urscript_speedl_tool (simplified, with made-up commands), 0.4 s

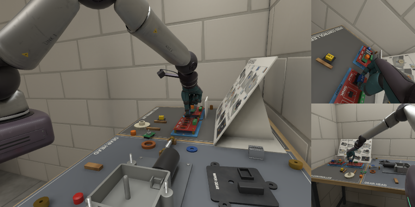R 127 199 707, -2 100 3, 37 -2 93, 8, tips 15 31 124, 15 62 125, 7 45 62, -10 42 56, -22 42 51. Camera 263, -1 22 98, 100 7 0

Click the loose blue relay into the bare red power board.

speedl(in_tool([0.003, -0.001, 0.020, -0.01, 0.02, -0.02]), a=5)
rq_move(255)
set_thumb([0.000, 0.000, 0.000])
set_index([0.000, 0.000, 0.000])
set_middle([0.000, 0.000, 0.000])
set_ring([0.000, 0.000, 0.000])
set_little([0.000, 0.000, 0.000])
